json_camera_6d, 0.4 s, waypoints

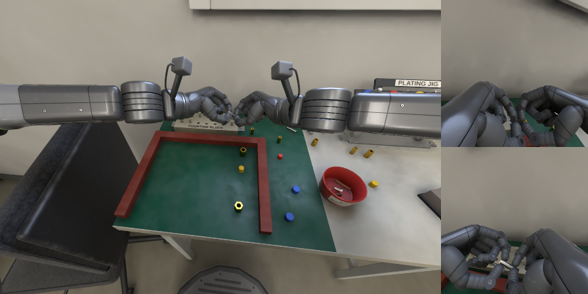R 36 -79 463, -75 36 56, 11 -76 64, 0, tips 18 36 106, 19 53 108, 7 45 63, -10 43 56, -22 41 51. L 29 -86 457, 80 43 42, -9 78 -62, 1, tips 18 -34 107, 19 -57 108, 6 -43 74, -10 -40 66, -21 -39 60. Base. Camera 407, -2 -65 -76
{"right": {"position": [0.036, -0.079, 0.463], "rotation": [-0.654, -0.540, -0.530, 0.111, -0.761, 0.639], "gripper": 0.000, "thumb": [0.018, 0.036, 0.106], "index": [0.019, 0.053, 0.108], "middle": [0.007, 0.045, 0.063], "ring": [-0.010, 0.043, 0.056], "little": [-0.022, 0.041, 0.051]}, "left": {"position": [0.029, -0.086, 0.457], "rotation": [0.592, -0.463, -0.659, -0.085, 0.778, -0.623], "gripper": 0.001, "thumb": [0.018, -0.034, 0.107], "index": [0.019, -0.057, 0.108], "middle": [0.006, -0.043, 0.074], "ring": [-0.010, -0.040, 0.066], "little": [-0.021, -0.039, 0.060]}, "base": [0.000, 0.000, 0.000]}

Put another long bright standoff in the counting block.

{"right": {"position": [0.036, -0.079, 0.464], "rotation": [-0.654, -0.540, -0.530, 0.111, -0.761, 0.639], "gripper": 0.000, "thumb": [0.019, 0.041, 0.104], "index": [0.020, 0.048, 0.104], "middle": [0.007, 0.045, 0.063], "ring": [-0.010, 0.043, 0.055], "little": [-0.021, 0.041, 0.051]}, "left": {"position": [0.031, -0.085, 0.457], "rotation": [0.594, -0.462, -0.659, -0.086, 0.778, -0.622], "gripper": 0.000, "thumb": [0.018, -0.036, 0.106], "index": [0.019, -0.052, 0.106], "middle": [0.006, -0.043, 0.074], "ring": [-0.010, -0.040, 0.064], "little": [-0.022, -0.040, 0.059]}, "base": [0.000, 0.000, 0.000]}
